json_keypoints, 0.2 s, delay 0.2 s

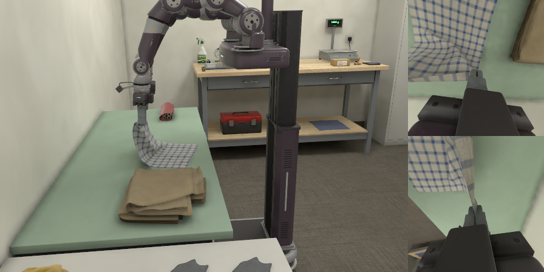R 513 1 349, 8 -17 -98, 100 1 8, 6. L 504 234 347, 6 0 -100, 14 99 1, 3. Base. Camera 330 1670 759, -5 -95 -32, -100 6 -2
{"right": {"points": [503.4, 21.6, 466.4, 499.9, 0.9, 347.5, 526.0, 1.2, 349.6]}, "left": {"points": [496.3, 234.0, 466.3, 505.2, 245.3, 346.6, 502.1, 222.8, 346.4]}, "base": [0.0, 0.0, 0.000]}

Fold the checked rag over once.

{"right": {"points": [526.6, 21.7, 429.1, 530.6, 1.6, 310.2, 555.0, 2.0, 313.5]}, "left": {"points": [519.3, 234.5, 428.6, 534.8, 245.9, 309.7, 532.0, 224.4, 309.2]}, "base": [0.1, 0.1, 0.000]}
